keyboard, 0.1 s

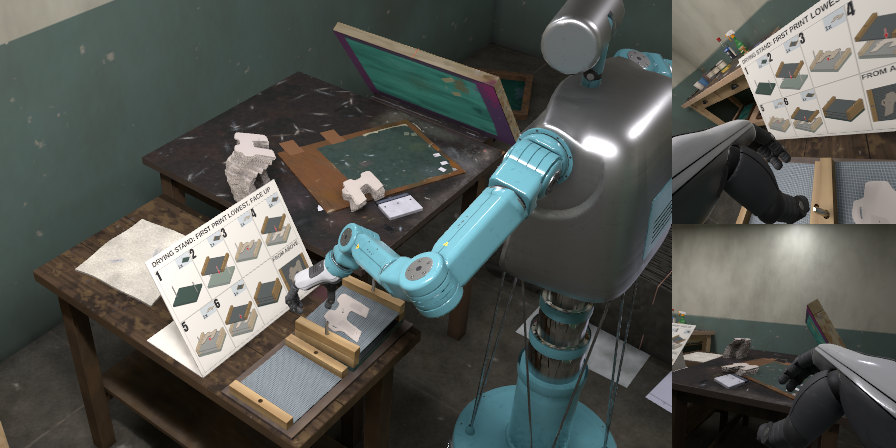R 564 1302 1991, -71 67 -23, -61 -41 67, 55, tips 15 11 124, 21 82 126, 4 82 126. L -42 1336 1470, 4 100 8, 100 -4 5, 47, tips 16 -15 124, 21 -77 125, 4 -78 125. Base. Camera 1500, 0 60 80, 100 -1 0

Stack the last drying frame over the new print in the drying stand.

L> a9 f2 s13 q4 x6 thumb 0 -2 0 index 0 3 0 middle 0 1 0
